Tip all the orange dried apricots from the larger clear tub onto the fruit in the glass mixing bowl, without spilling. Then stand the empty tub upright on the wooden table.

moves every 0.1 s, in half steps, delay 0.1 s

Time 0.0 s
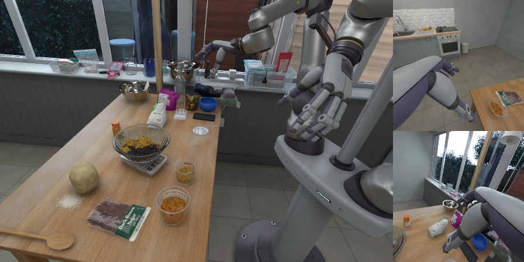C535 R511568473446584508452462579106t516488636i528615637m505616638r482616634 L555555352446584505507498600105t517512636i528385637m506384638r482384634

hold
Lt500502500i500497499m500499500
Lt500509497i501489495m500493497r500497499
Lt499518491i502479487m500488492r499492495
Lt501523484i503476481m500479485r498482488
Lt501521483i502481481m500479483r497476482
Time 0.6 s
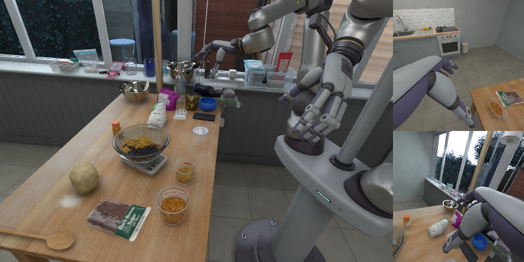C535 R511568473446584508452462579106t516488636i528615637m506616638r482616634 L555555352446584505507498600105t516529628i530366627m506372630r482376629

Lt502512489m500487488r498482485
Lt498505494m500492492r499491491
Lt499502497m500494494r499494494
Lm500495496
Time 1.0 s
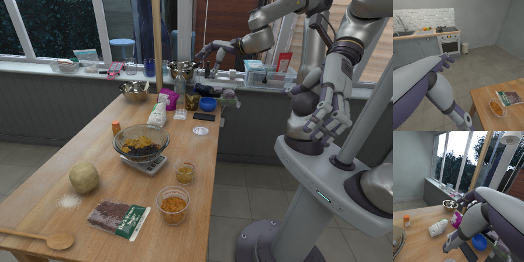C535 R511568473446584508452462579106t516488636i528615637m506616638r482616634 L555555352446584505507498600105t516540616i532356614m506357617r480358614

L498502500t500495504i500503504m500503504r500503503
L492512500500502504500t500491510i499508509m500511511r501511510
L482526501500504508500t500490510i499511511m500512511
L466548505500506512500t500496504i499506505m500506505r501505505
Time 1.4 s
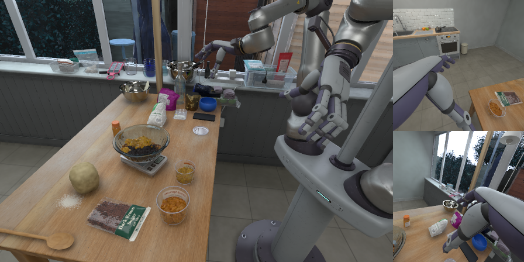C535 R511568473446584508452462579106t516488636i528615637m505616638r482616634 L552558352444582506509499600105t516533624i531363622m505364624r480364620

L452568506499510516500t500497502i500504503r500503502
L444582506499512518500t500494503i500505502m500503501
L442588506501514520500t500500499i500503502m500502501
L438590506503516520500t500497501i500502501m500502501
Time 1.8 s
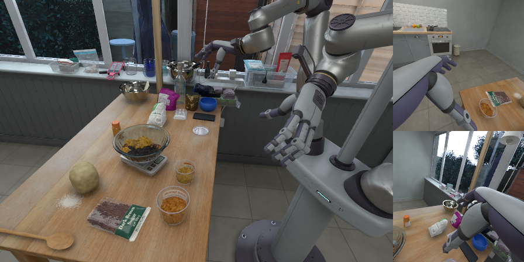C535 R511568473446584508452462579106t516488636i528615637m506616638r482616634 L542572353435576510516500599105t516529627i530368625m505367626r481367622

L438588504503518520500t500489505i500507503m500504501
L436588504503518520500t500499501i500499499m500499500
L436590502505518518500t500495503i500503502m500503501
L436590502505518516500t500508496i500496499m500498500
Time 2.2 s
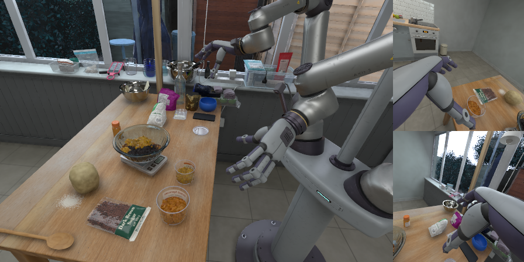C535 R511568473446584508452462579106t516488636i528615637m505616638r482616634 L526593355426564523530501595105t517525628i530370626m506368627r481367622

L436590502507520516500t500499500i500500501m500501500
L434592502507520516500t500506497i500497500m500498500
L434588502507520516500t500503498i500499500
L432588501509520516500i500499499
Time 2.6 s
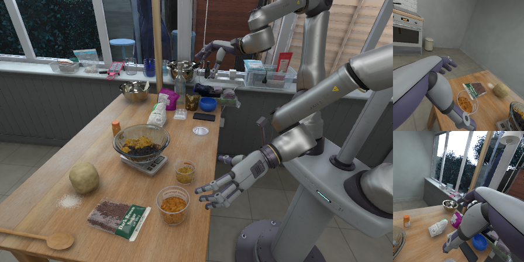C535 R511568473446584508452462579106t516488636i528615637m505616638r482616634 L513610356425555536543500590105t517527627i530369627m506368627r481367622

L436586500509520518500
L444576500509520516500
L456562498509516514500
L472542499508510510500
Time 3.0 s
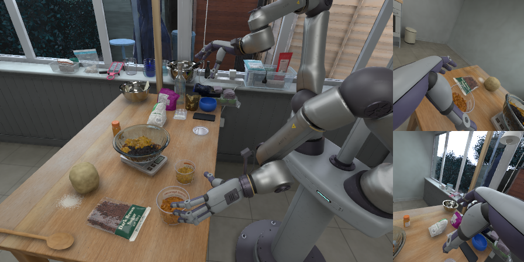C535 R511568473446584508452462579106t516488636i528615637m505616638r482616634 L500627356426544551557500582105t517529626i530368626m506367627r481367622

L482524499504506508500
L492510500
hold
hold
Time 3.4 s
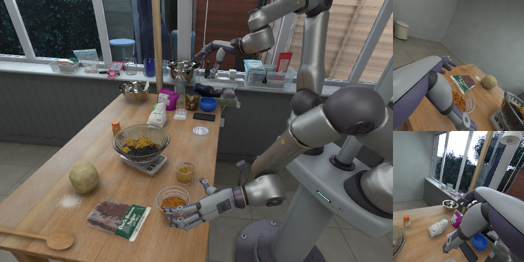C535 R511568473446584508452462579106t516488636i528615637m505616638r482616634 L497632357426539555560500580105t517529626i530368626m505367627r481367622

L498502500t499500500m500501501
L496508500t500495503i500504503m500505504r500504504
L494518502m500506504
L488536506m500506504r500505504
L484550507i500504503m500503502r500504503
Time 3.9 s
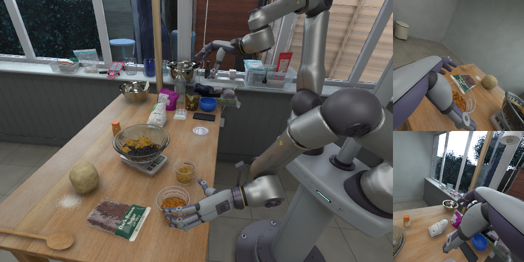C535 R511568473446584508452462579106t516488636i528615637m506616638r482616634 L497634357426539555560500580105t516526628i530371628m505371630r481370625

L480560511
L475562515
L475554517t500499501m500501500
L477540517t500492503i500505502m500504501
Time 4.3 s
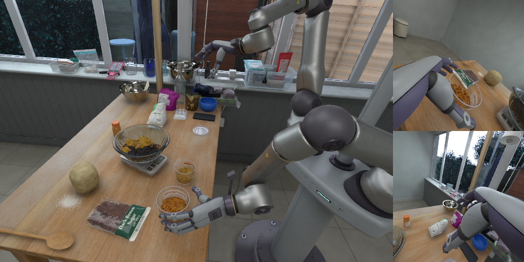C535 R511568473446584508452462579106t516488636i528615637m506616638r482616634 L492646359426539555560500580105t517524629i530375631m506374632r481374628

L481526515t500499501i500500501m500500499
L488514510t500495501i500504501m500502500
L494506504t500504498i500498499m500498499
Lt500503499
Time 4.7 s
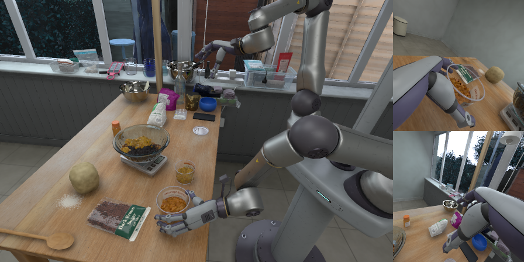C535 R511568473446584508452462579106t516488636i528615637m506616638r482616634 L488653362426539555560500580105t517520631i529377632m506375632r481374628

Lm500498500
hold
Lt500498501i500501501m500501501r500504502
Lt500495503i500503502m500505503r501506503
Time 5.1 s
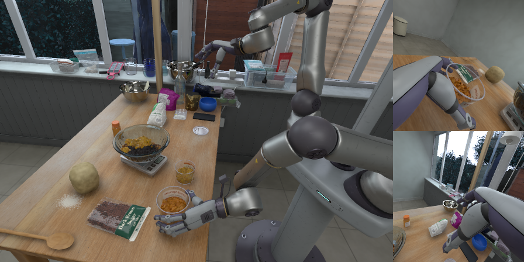C535 R511568473446584508452462579106t516488636i528615637m506616638r482616634 L488653362426539555560500580105t516523630i529376631m505374632r481374628

Lt500495503i500503503m500505503r501506503
Li500504503m500504503r501505503
Lt500495503i499505503m500504503r500504503
Li499507504m500505503r500504502
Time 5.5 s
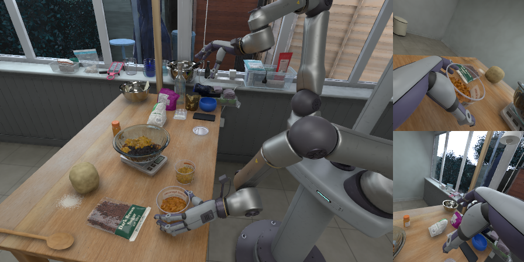C535 R511568473446584508452462579106t516488636i528615637m505616638r482616634 L488653362426539555560500580105t516518633i529379634m506379635r482380631

Lt500495502i499506503m500505502r500505501
Lt500493502i500501500m500506501r501505501
Lt500494502i500498499m500505501
Lt500501500r501506500
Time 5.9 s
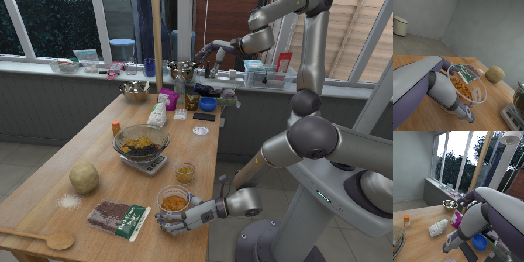C535 R511568473446584508452462579106t516488636i528615637m506616638r482616634 L488653362426539555560500580105t516512636i529384637m505386638r483386634

Li500499499m500505500
Lr500504500
Lm500504500r500505500
Lm500505500r500505500
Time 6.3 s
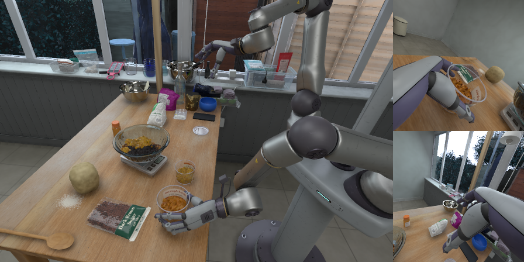C535 R511568473446584508452462579106t516488636i528615637m505616638r482616634 L488653362426539555560500580105t516514635i529382636m506391638r483392634

Lm500505500r500505500
Lm500505500r500505500
Lm500505500r500505500
Lm500505500r500505500
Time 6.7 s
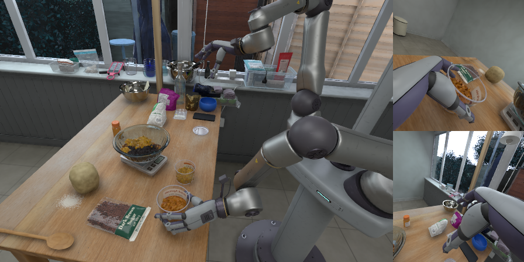C535 R511568473446584508452462579106t516488636i528615637m506616638r482616634 L488653362426539555560500580105t516514635i529382636m505396638r484398634

Lt500496501i500505502m500501500r500497500
Lt500489503i499508503m500501500
Lt500482505i499512504m500503500
Lt500482504i499510503m500505500
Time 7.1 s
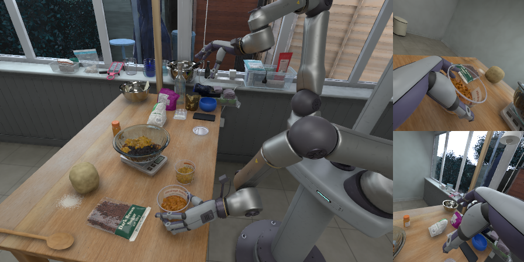C535 R511568473446584508452462579106t516488636i528615637m505616638r482616634 L488653362426539555560500580102t516510636i528386637m505397638r484397634

Lm500506500
hold
hold
L500486500t501488503i499510503m500507500
L498470502
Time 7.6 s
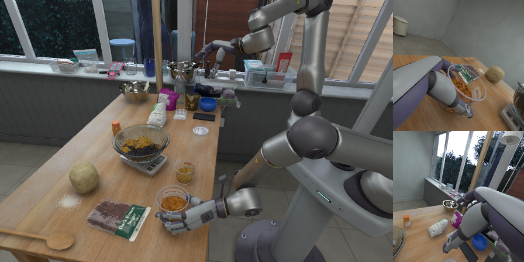C535 R511568473446584508452462579106t516488636i528615637m506616638r482616634 L488653362426539555560500580097t516506637i528386638m505398638r483396634

L490444510500502500500
L481422517
L471410527500506500500
L461408535500508500500
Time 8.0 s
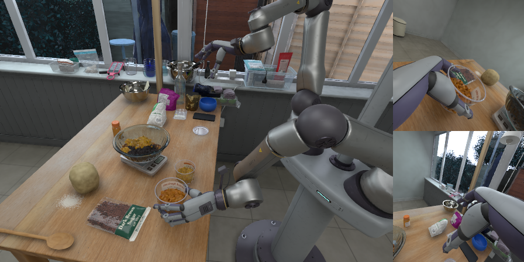C535 R511568473446584508452462579106t516488636i528615637m505616638r482616634 L486642364427539556560500580097t515507637i528387638m505399638r483396634

L450412542500510500500
L446422548498512502500
L440428554494514504500
L438436558488514506500
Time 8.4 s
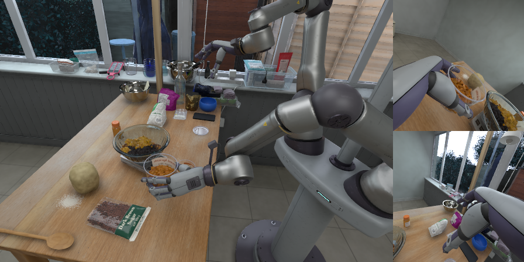C535 R511568473446584508452462579106t516488636i528615637m505616638r482616634 L474622375432539561567501574097t515507637i528388638m506399638r483396634

L434444562480512511500
L430454565473510517500
L432466566471508519500
L434476564469506519500t501483503i499511502m500507499r500503500
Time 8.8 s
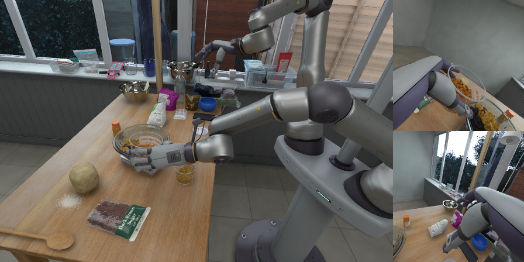C535 R511568473446584508452462579106t516488636i528615637m505616638r482616634 L462611388434543562572516567097t516507637i528388638m505399638r483396634

L444488556471502517500
L456496544477500515500
L471502529486500511500
L483504515492500508500
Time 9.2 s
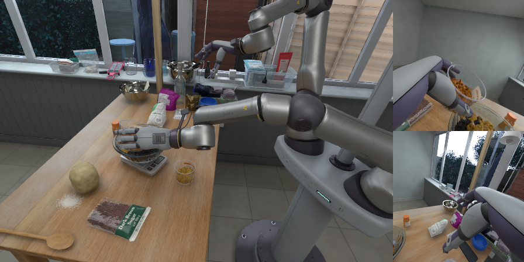C535 R511568473446584508452462579106t516488636i528615637m505616638r482616634 L449608400430546554571539559094t516505638i528391639m505398638r484399634

L492502508t501483503i499509502r500501500
hold
hold
hold
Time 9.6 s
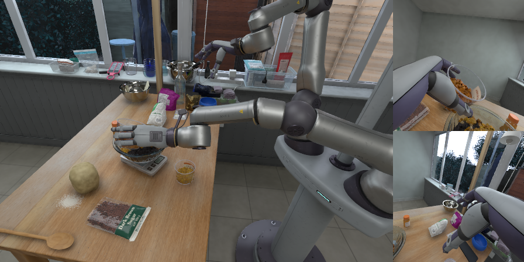C535 R511568473446584508452462579106t516488636i528615637m506616638r482616634 L447609402429546553570542558094t516505638i528390639m505398638r484399634

L500498500498500500500
hold
hold
hold
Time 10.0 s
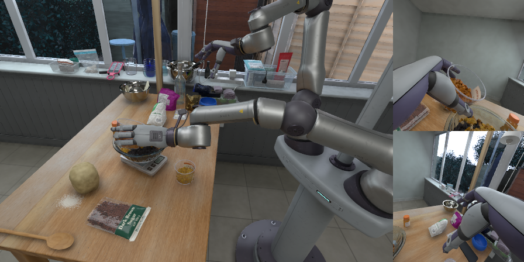C535 R511568473446584508452462579106t516488636i528615637m505616638r482616634 L447608402429546553570542558094t516505638i528390638m505398638r484399634

L500500498
hold
hold
hold
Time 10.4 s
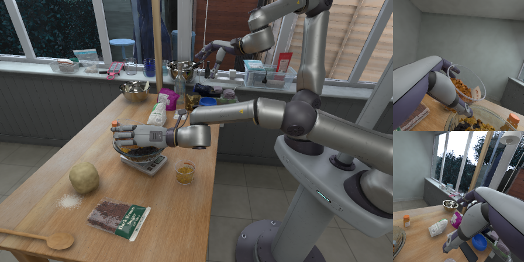C535 R511568473446584508452462579106t516488636i528615637m506616638r482616634 L447609402429546553570542558094t516505638i528390638m505398638r484399634

hold
hold
hold
hold
hold
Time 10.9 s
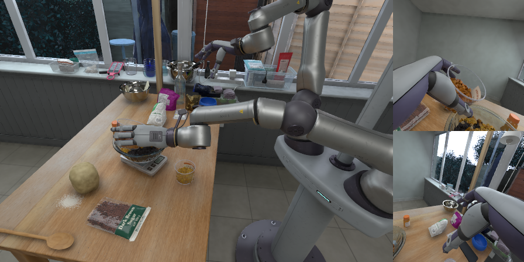C535 R511568473446584508452462579106t516488636i528615637m505616638r482616634 L447609402429546553570542558094t516505638i528390638m506398638r484399634

hold
hold
hold
hold
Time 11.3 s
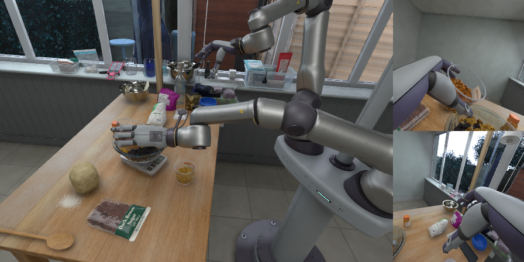C535 R511568473446584508452462579106t516488636i528615637m505616638r482616634 L447609402429546553570542558094t516505638i528390638m505398638r484399634

hold
hold
hold
hold
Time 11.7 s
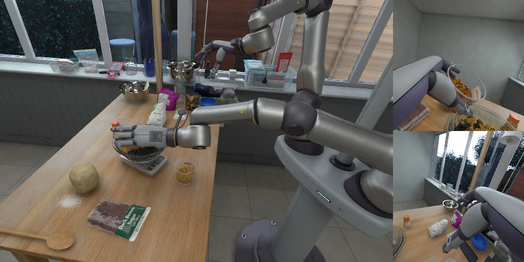C535 R511568473446584508452462579106t516488636i528615637m506616638r482616634 L447609402429546553570542558094t516505638i528390638m505398638r484399634

hold
hold
hold
hold
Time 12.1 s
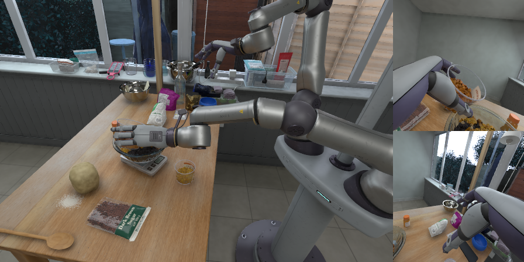C535 R511568473446584508452462579106t516488636i528615637m505616638r482616634 L447609402429546553570542558094t516505638i528390638m505398638r484399634

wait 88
L500498500496500502500
L500498500490498506500
L500498502482498509500
L498498504474500513500
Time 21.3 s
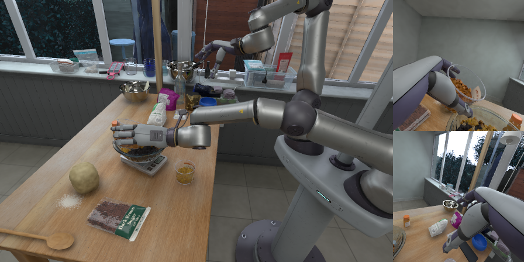C535 R511568473446584508452462579106t516488636i528615637m505616638r482616634 L447608402427547550568547556094t516505638i528390638m506398638r484399634

L496498504469498515500
L494500504467498515500
L494500506465498515500
L492502508463498515500
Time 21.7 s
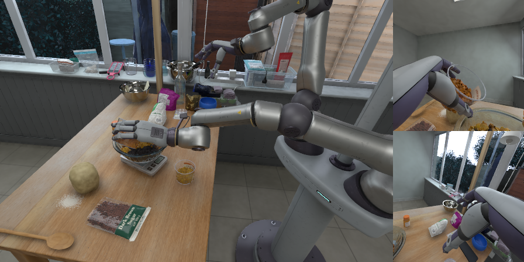C535 R511568473446584508452462579106t516488636i528615637m506616638r482616634 L445608402421549535561568541094t516505638i528390638m505398638r484400634

L492506512465500515500
L492506512465500517500
L494508512465500517500
L496508512465498517500
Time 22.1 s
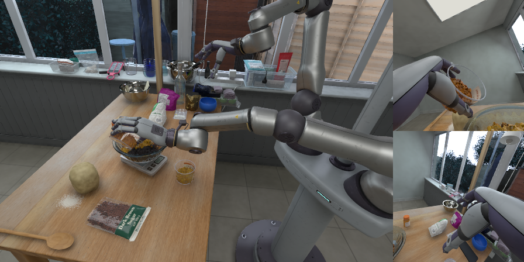C535 R511568473446584508452462579106t516488636i528615637m505616638r482616634 L444610404415548523553582523094t516505638i528390639m505398638r484400634

L497508514465498515500
L501508514467500515500
L504504512469500515500
L504504512471500515500
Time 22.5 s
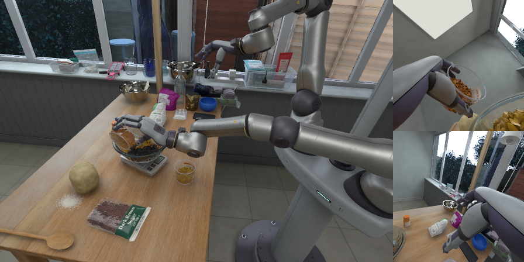C535 R511568473446584508452462579106t516488636i528615637m506616638r482616634 L443611406410542511543590502094t516505638i528390639m506398638r484400634

L505502514473502515500
L508498512474502513500
L508494512474500511500
L507490514472500511500
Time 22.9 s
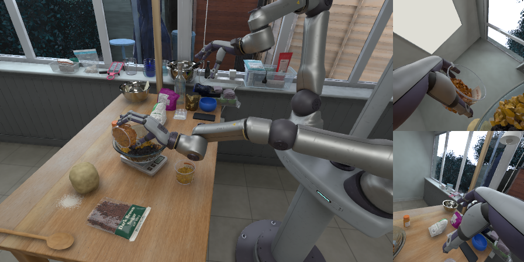C535 R511568473446584508452462579106t516488636i528615637m506616638r482616634 L444610409406534502532592480094t516505638i528390638m505398638r484400634

L507490516472500507500
L507488516472500503500
L507484516470502499500
L505486516470500497500
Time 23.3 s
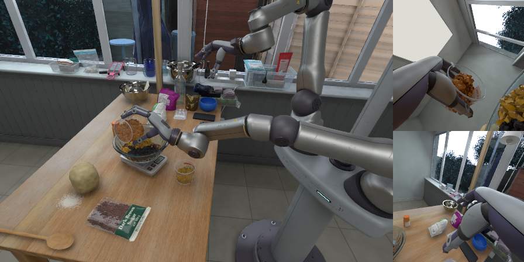C535 R511568473446584508452462579106t516488636i528615637m506616638r482616634 L446608412405530496529588462094t516505638i528390638m505398638r484400634

L505486518468500495500
L507490518466500493500
L505488516464496493500
L505492520464494493500
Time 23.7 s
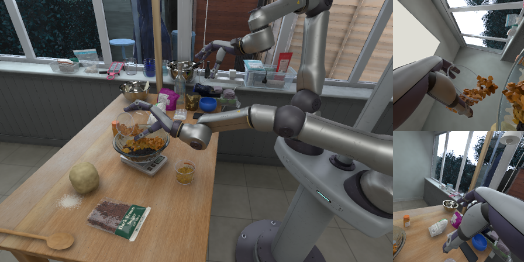C535 R511568473446584508452462579106t516488636i528615637m506616638r482616634 L447605415406532486534572439094t516505638i528390638m506398638r484400634

L507490520464494493500
L509494518464494493500
L509494518462492497500
L507500518464492499500
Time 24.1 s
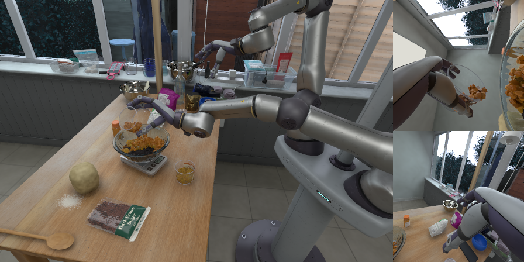C535 R511568473446584508452462579106t516488636i528615637m505616638r482616634 L449604419408531475539554426094t516505638i528390638m506398638r484400634

L507504516468492499500
L508504512474492501500
L504502508482494501500
L502502504488498502500
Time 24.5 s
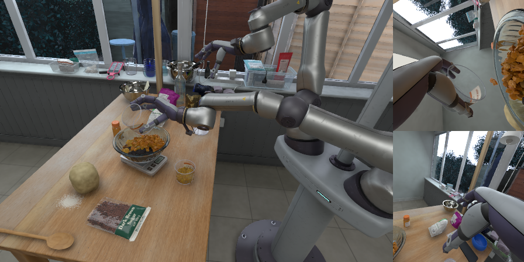C535 R511568473446584508452462579106t516488636i528615637m506616638r482616634 L451604422410524462544536418094t516505638i528390638m505398638r484400634

hold
hold
L500500500
hold
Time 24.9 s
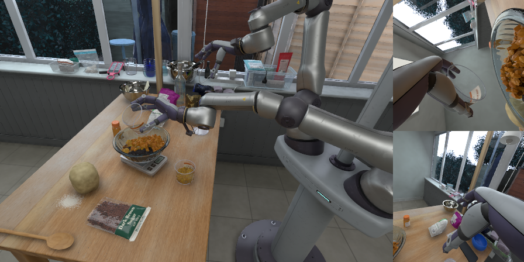C535 R511568473446584508452462579106t516488636i528615637m505616638r482616634 L451604422410522462544534417094t516505638i528390638m505398638r484400634

hold
hold
hold
hold
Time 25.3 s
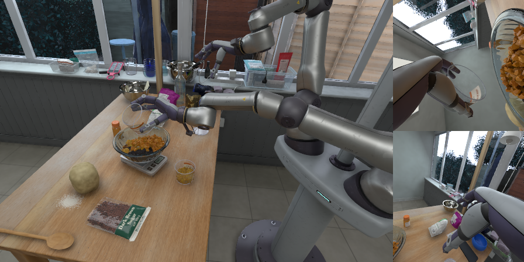C535 R511568473446584508452462579106t516488636i528615637m506616638r482616634 L451604422410522462544535417094t516505638i528390638m506398638r484400634

hold
L504498494506498498500
L511496486514496497500
L517492475522496493500
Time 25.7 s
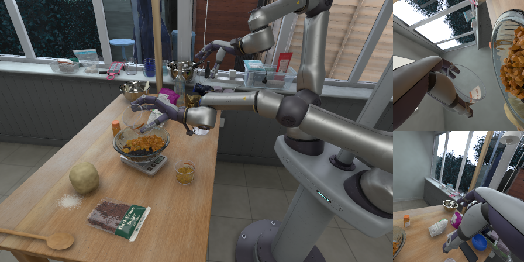C535 R511568473446584508452462579106t516488636i528615637m505616638r482616634 L452604420411525462546538420094t516505638i528390638m505398638r484400634

L521492465530496489500
L524494459534496489500
L523498461534494489500
L524500459534494487500
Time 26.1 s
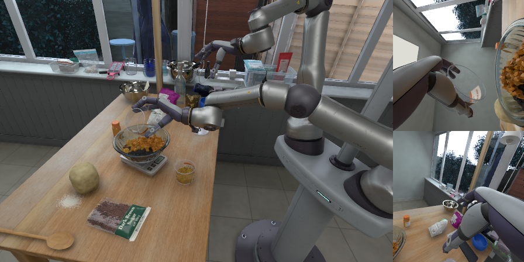C535 R511568473446584508452462579106t516488636i528615637m505616638r482616634 L456604413414539466550551430094t516505638i528390638m505398638r484400634

L526502457536494487500
L526504459536494487500
L523506461536494487500
L522508459534494489500
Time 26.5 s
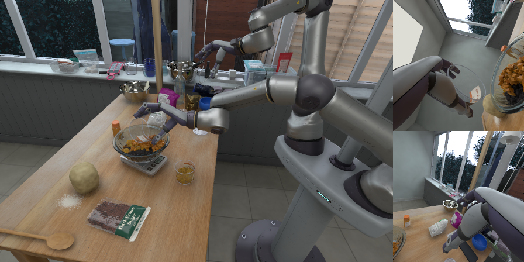C535 R511568473446584508452462579106t516488636i528615637m505616638r482616634 L462605405420554476558563448094t516505638i528390638m505398638r484400634

L524510459534494489500
L523512461536496487500
L524514459536496487500
L523516461534494487500
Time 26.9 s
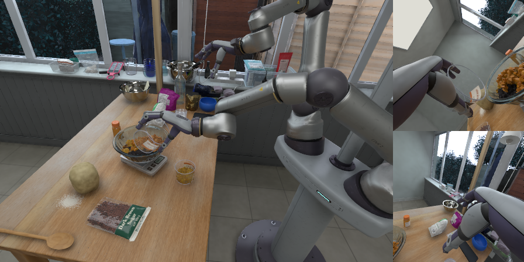C535 R511568473446584508452462579106t516488636i528615637m506616638r482616634 L467608397426566490565569468094t516505638i528390638m506398638r484400634

L521518463534494489500
L519520461536494489500
L521522463536496487500
L521522463536496487500
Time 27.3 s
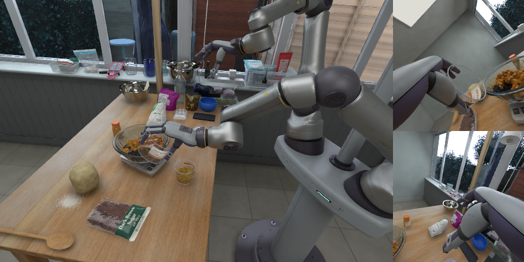C535 R511568473446584508452462579106t516488636i528615637m506616638r482616634 L472612389432573506572569490094t516505638i528390638m506398638r484400634

L519524463534494487500
L519526463534494487500
L519528465534494489500
L519530467536494489500
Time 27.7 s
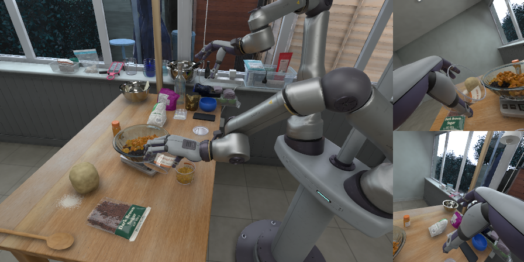C535 R511568473446584508452462579106t516488636i528615637m506616638r482616634 L477617381438575523578562510094t516505638i528390638m506398638r484400634

L519532467536496487500
L519534467536496487500
L517534469534494489500
L517536471534494489500
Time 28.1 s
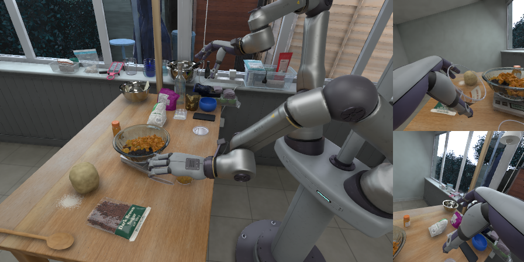C535 R511568473446584508452462579106t516488636i528615637m506616638r482616634 L481625374443570543582548530094t516505638i528390638m506398638r484400634

L517538471536494487500
L515538473536496489500
L513538474536496489500
L513542474536494487500
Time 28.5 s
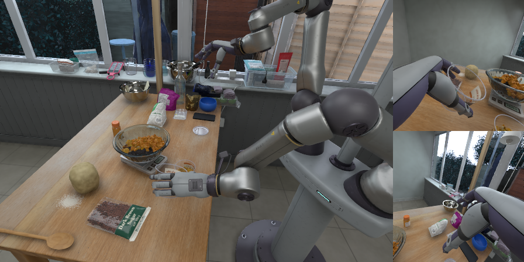C535 R511568473446584508452462579106t516488636i528615637m505616638r482616634 L485633369448561559585530544094t516505638i528390638m506398638r484400634

L513542476536494487500
L513544478536494489500
L511546480534496489500
L511548484530496491500
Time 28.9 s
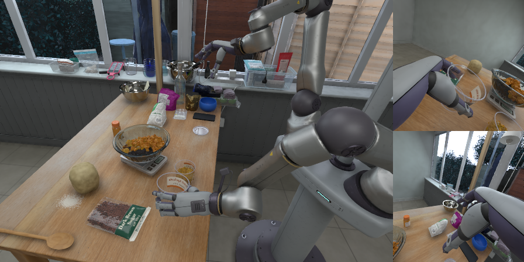C535 R511568473446584508452462579106t516488636i528615637m505616638r482616634 L488642365450548572585509553094t516505638i528390638m505398638r484400634

L509544486524496493500
L504540490514498495500
L502532494
L502524498
